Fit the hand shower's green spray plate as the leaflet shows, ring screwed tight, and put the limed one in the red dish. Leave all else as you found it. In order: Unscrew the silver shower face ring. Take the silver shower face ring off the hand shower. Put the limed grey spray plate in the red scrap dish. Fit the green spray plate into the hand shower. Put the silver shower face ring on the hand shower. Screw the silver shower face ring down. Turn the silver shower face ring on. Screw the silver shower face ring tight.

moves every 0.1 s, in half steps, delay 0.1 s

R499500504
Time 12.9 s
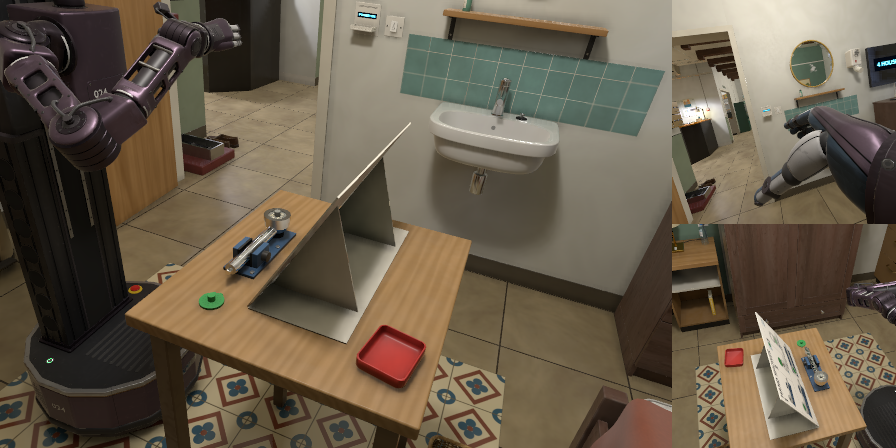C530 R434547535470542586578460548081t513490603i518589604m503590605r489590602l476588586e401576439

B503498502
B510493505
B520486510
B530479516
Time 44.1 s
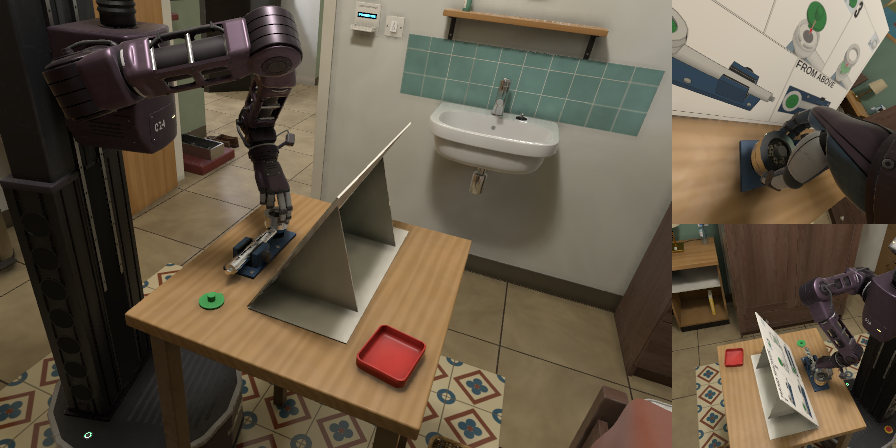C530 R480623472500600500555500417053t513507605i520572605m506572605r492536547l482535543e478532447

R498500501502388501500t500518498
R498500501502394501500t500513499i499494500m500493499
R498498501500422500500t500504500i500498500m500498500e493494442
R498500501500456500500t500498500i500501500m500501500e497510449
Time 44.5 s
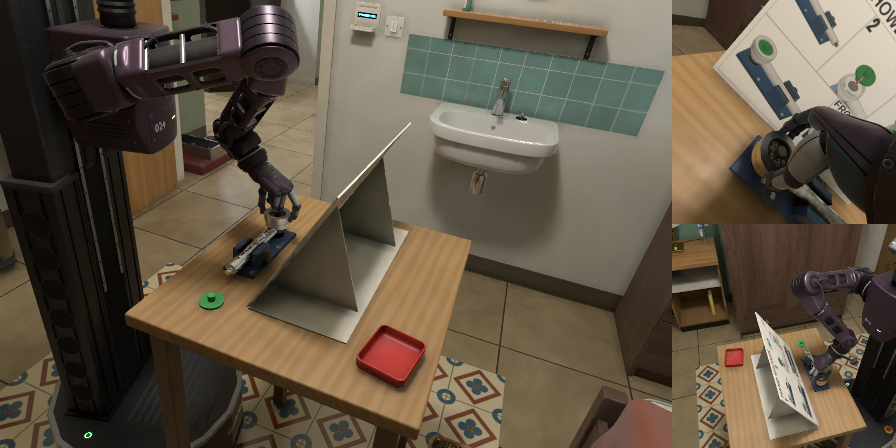C530 R480623472500600500598500480053t513506605i520572605m506572605r492536547l482535543e477530436

R498500501500492500500t500496500i500503500m500503500
R498500501502526501500t500494500i500505500m500505500
R499500502500568500500t500493500i500508500m500508500r500500503l500500502e508508548
R501500502500600500500t500495500i500506500m500506500r500498505l500499503e506502576
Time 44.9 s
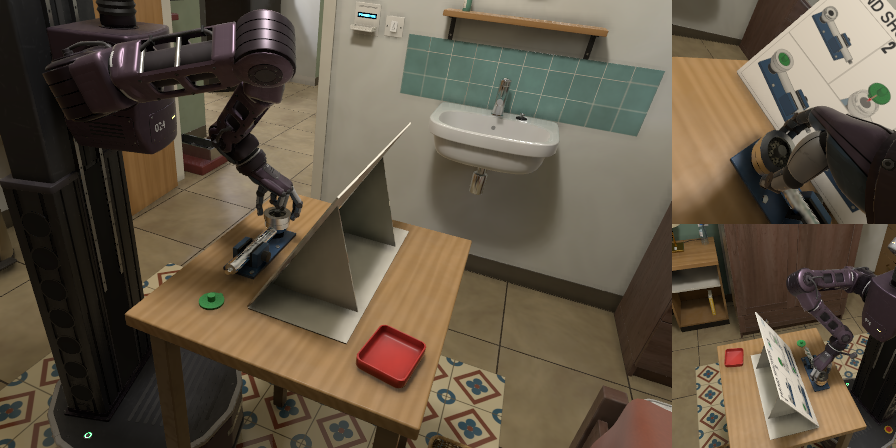C530 R480623472500600500600500491060t513503605i520576605m506576605r492536547l482535543e477532431

R501500504498614499500i500503500m500503500r500499503l501498505e502494584
R499498504498620499500r500498504l500499503e499496570
R498498501498622499500i500499500m500499500r500499504l500500502e498500553
R498500501500620500500r500499503l500500501e499506535
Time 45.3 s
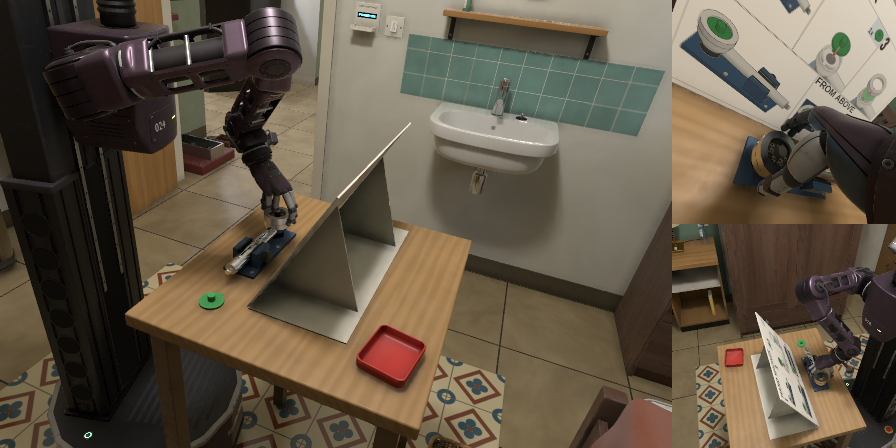C530 R480623472500600500568500427071t513498605i520581605m506581605r492535552l482533547e478532445

R499500502500620500500r500500502l500500501e500506516
R499500502500620500500l500500501e503514505
R499500502500620500500
R500498500500618500500l501500501e508522471
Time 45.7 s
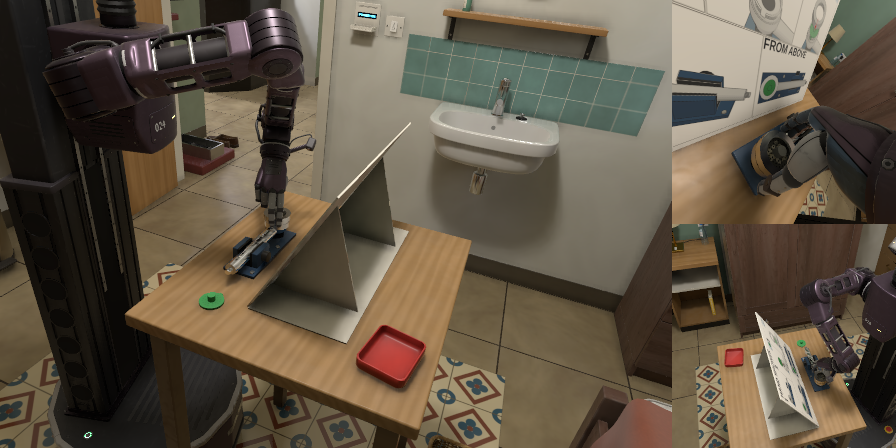C530 R480623472500600500490500400070t513498605i520580605m506581605r492534555l482533549e478534449

R500498500500618500500
R498500499500618500500e508530440
R498500499500616500500l500499501
R498500499500616500500e498524416
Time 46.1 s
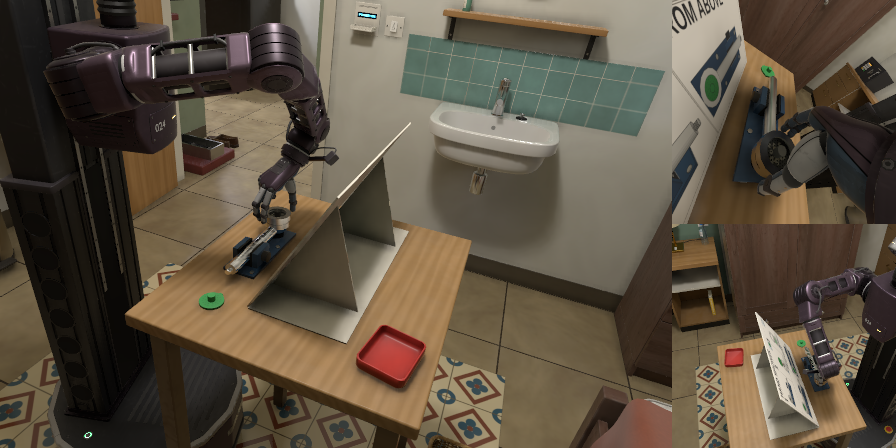C530 R480623472501600500420500440070t513498605i520580605m506581605r492534555l482533549e479538441

R498500501502618501500
R498500501502618501500e483518398
R498498501500618500500t500506501i499497500m500497500l500500499
R498498499500618500500t500504500i500495500m500495500l501500500
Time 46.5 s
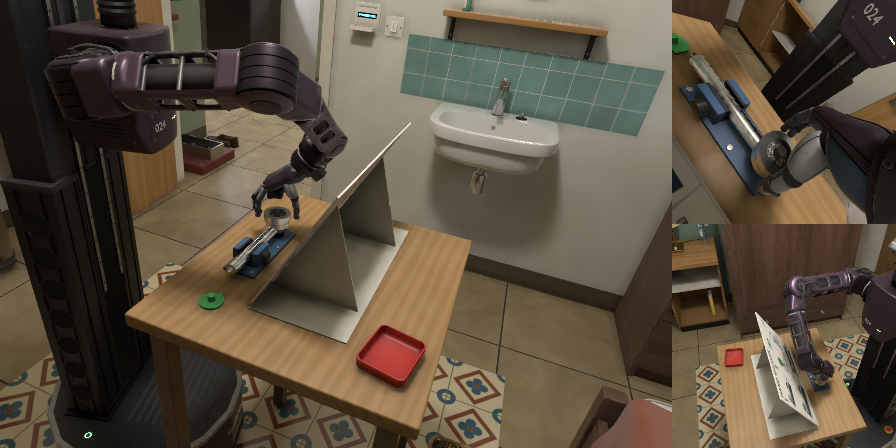C530 R480623472500600500402500518070t513498605i520580605m506581605r492534555l482533550e478542423

R498498501500618500500i500496500
R498500501502610501500t500507499i500495500m500495500
R498498501502582499500t500503500i500495500m500495500
R498498501501546498500t500503500m500495500
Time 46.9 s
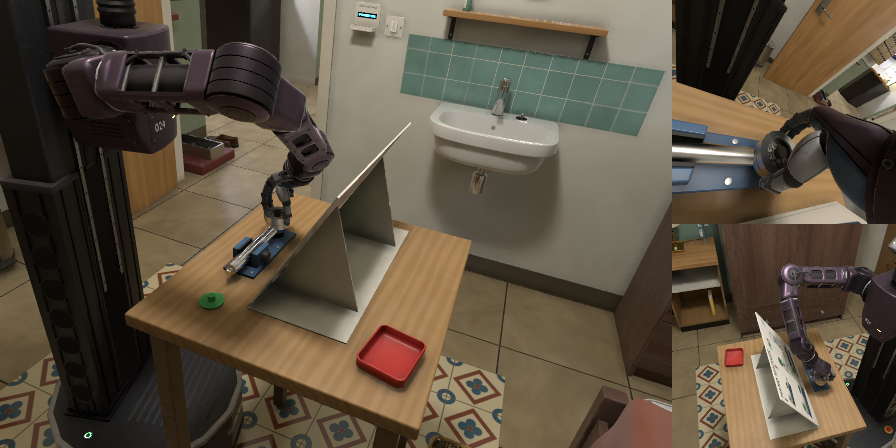C530 R480623472499600499446500584060t513503605i520575605m506575605r492534555l483533550e472539408

R497498503501514498500t500503500i500499500m500498500
R499498504500490500500t501510500i499496500m500495499r500500498l500500499
R499498502500466500500t501518499i499493500m499493499l500500498
R499498502500444500500t500519499i499492500m499492499r500500497
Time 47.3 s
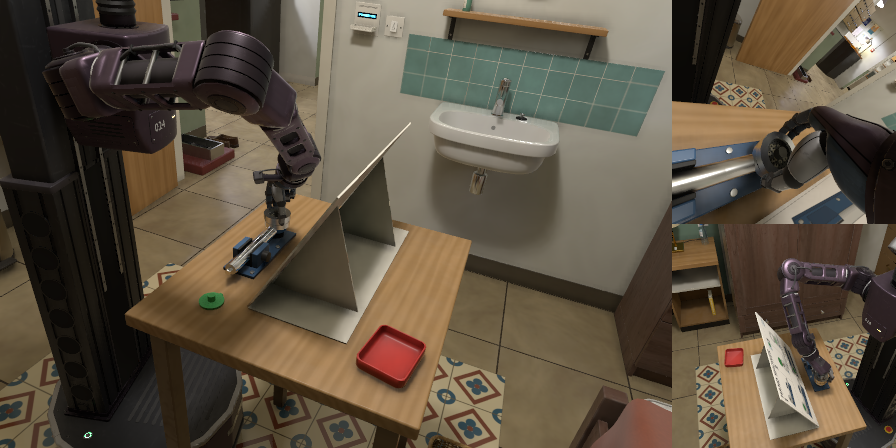C530 R480623472500600500462500592055t513505605i520573605m506573605r492534555l483533550e470537406

R499498504500420500500t499519498i500491500m500490499l501500498
R499498504500402500500i500490500r500500498l501500498
R499498504500392500500r500500498
R497498503500390500500r500500498l500500498
